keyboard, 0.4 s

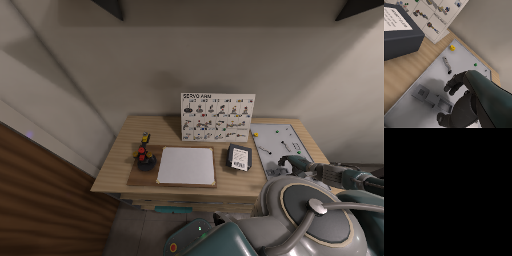R 474 642 258, -2 100 -1, -5 1 100, 45, tips 15 17 124, 24 77 125, 6 77 125, -10 40 66, -21 39 60. Base. Head -29 50. Camera 694, 0 77 64, 100 0 0

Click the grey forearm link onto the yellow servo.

> f2
